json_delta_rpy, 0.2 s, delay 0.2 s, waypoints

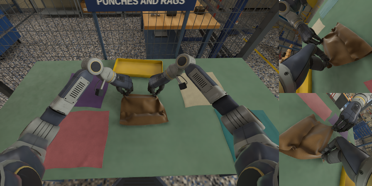R 535 -86 899, 5 2 -100, -7 100 1, 0, tips 15 37 125, 23 50 126, 5 51 126, -13 47 121, -28 49 110. L 516 71 923, 14 -1 -99, -5 100 -2, 0, tips 13 -39 124, 21 -50 126, 6 -50 126, -13 -47 122, -28 -49 109. Base. Head 0 52. Camera 110 0 1453, 61 0 -79, 0 -100 0

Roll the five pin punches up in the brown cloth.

{"right": {"position": {"x": -9.6, "y": -7.0, "z": 22.7}, "rotation": {"roll": 0.4, "pitch": -4.6, "yaw": -1.3}, "thumb": {"thumb_x": 3.5, "thumb_y": 34.4, "thumb_z": -16.4}, "index": {"index_x": -4.2, "index_y": -18.5, "index_z": -8.9}, "middle": {"middle_x": -0.1, "middle_y": -11.2, "middle_z": -5.8}, "ring": {"ring_x": 0.0, "ring_y": 0.8, "ring_z": 0.0}, "little": {"little_x": 0.1, "little_y": 0.0, "little_z": 0.0}}, "left": {"position": {"x": 0.6, "y": 0.0, "z": -0.6}, "thumb": {"thumb_x": 5.3, "thumb_y": -31.2, "thumb_z": -15.8}, "index": {"index_x": -2.4, "index_y": 19.5, "index_z": -9.2}, "middle": {"middle_x": -1.2, "middle_y": 10.6, "middle_z": -5.6}, "ring": {"ring_x": 0.0, "ring_y": -0.8, "ring_z": -0.8}, "little": {"little_x": 0.2, "little_y": -0.8, "little_z": 0.5}}, "base": {"forward": 0.2, "left": 0.1, "turn_left": 0.0}}
